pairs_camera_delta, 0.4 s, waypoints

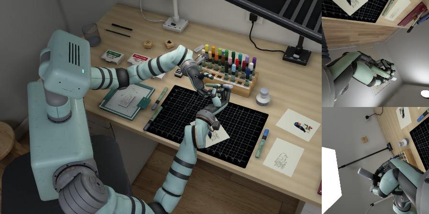R 203 -80 1193, 9 -98 -15, 71 -5 70, 3, tips 10 28 89, 15 49 91, 5 38 53. L 173 -78 1253, 45 10 -89, -2 -99 -12, 32, tips 13 -17 104, 18 -61 106, 4 -62 106. Camera 1195, -10 -65 -75

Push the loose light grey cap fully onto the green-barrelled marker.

R: position x=+0 y=+0 z=+0 grip=-3 thumb thumb_x=+5 thumb_y=+18 thumb_z=-10 index index_x=+4 index_y=-17 index_z=-12 middle middle_x=+0 middle_y=+0 middle_z=+0 | L: position x=+8 y=+2 z=-9 rotation rx=+1.2 ry=+2.6 rz=-1.0 grip=-11 thumb thumb_x=+0 thumb_y=-5 thumb_z=+0 index index_x=+0 index_y=+6 index_z=+0 middle middle_x=+0 middle_y=+6 middle_z=+0
